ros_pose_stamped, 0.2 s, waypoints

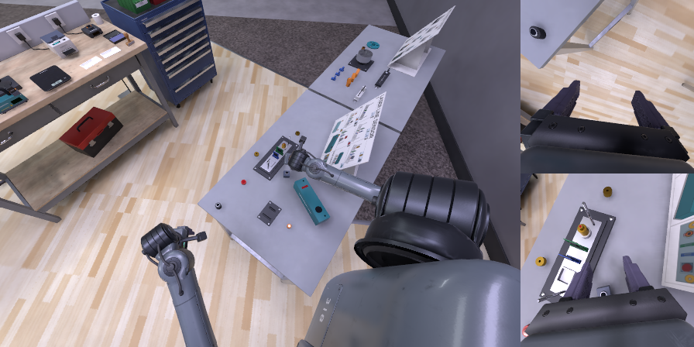R 325 -582 82, 24 -52 -82, -91 -42 0, 56. L 464 -9 147, -1 -5 -100, -56 83 -3, 94. Base. Camera 193 -55 897, 24 -40 -88, -86 -52 0
right_pose: {position: {x: 0.3246, y: -0.5820, z: 0.0825}, orientation: {x: 0.802, y: -0.516, z: 0.254, w: 0.162}}
right_gripper: {position: 0.0556}
left_pose: {position: {x: 0.4637, y: -0.0093, z: 0.1468}, orientation: {x: 0.292, y: -0.956, z: 0.021, w: 0.011}}
left_gripper: {position: 0.0940}
base: {forward: 0.0000, left: 0.0000, turn_left: 0.000}

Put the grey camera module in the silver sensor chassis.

right_pose: {position: {x: 0.3282, y: -0.5345, z: 0.0661}, orientation: {x: 0.827, y: -0.528, z: 0.162, w: 0.102}}
left_pose: {position: {x: 0.4643, y: -0.0088, z: 0.1473}, orientation: {x: 0.292, y: -0.956, z: 0.021, w: 0.011}}
base: {forward: 0.0000, left: 0.0002, turn_left: 0.000}
